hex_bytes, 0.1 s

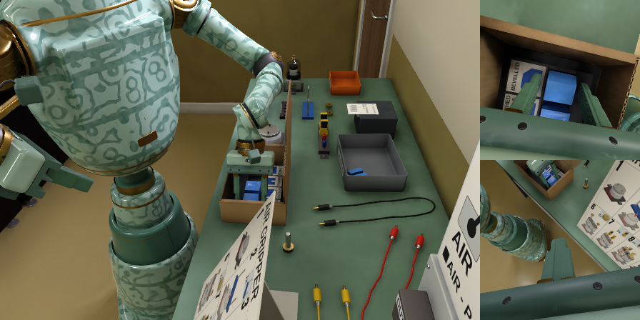R -249 309 401, 41 79 46, 74 0 -67, 0. L -18 610 681, -6 93 -35, -99 0 15, 54. Base. Camera 642, -4 58 81, 100 7 0

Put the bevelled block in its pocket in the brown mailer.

800800800800800800FFF8047FE7F880080080082E800800800
